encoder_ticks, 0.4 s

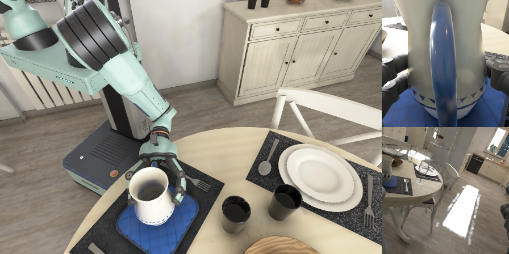R joints 1 25 -9 147 81 82 -129, 469 -20 360, 42 90 -7, 87 -39 29, 152, tips 0 -92 177, 15 90 178, -15 90 178. L joints 43 61 -39 126 99 135 -130, 396 665 77, 87 45 -21, 46 -89 0, 94, tips 0 61 176, 15 -53 178, -15 -58 178. Torso joints 542. Camera 592 874 620, -63 -32 -71, -45 89 0
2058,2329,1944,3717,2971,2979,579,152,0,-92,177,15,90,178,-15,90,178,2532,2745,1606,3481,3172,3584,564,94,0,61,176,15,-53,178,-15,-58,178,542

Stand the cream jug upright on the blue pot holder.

2058,2329,1944,3717,2971,2979,579,152,0,-92,177,15,90,178,-15,90,178,2532,2745,1606,3481,3172,3584,563,98,0,64,176,15,-55,178,-15,-59,178,542
